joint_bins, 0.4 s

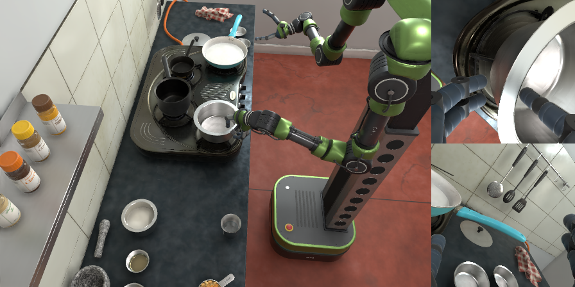R joints 78 11 77 66 -94 -42, 402 -665 133, 97 -24 5, -21 -70 68, 126, tips 0 -75 145, 12 74 147, -12 74 147. L joints -14 -10 116 27 -45 151, 514 50 95, 35 -25 -90, 74 -52 43, 36, tips 0 27 146, 12 -26 147, -12 -26 146. Torso joints 766. Camera 499 973 1226, 6 -60 -80, -100 -9 0

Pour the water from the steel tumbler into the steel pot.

128 128 128 128 128 128 255 128 128 128 128 128 128 128 128 128 132 124 153 125 108 135 121 128 137 128 128 118 128 128 119 128 128
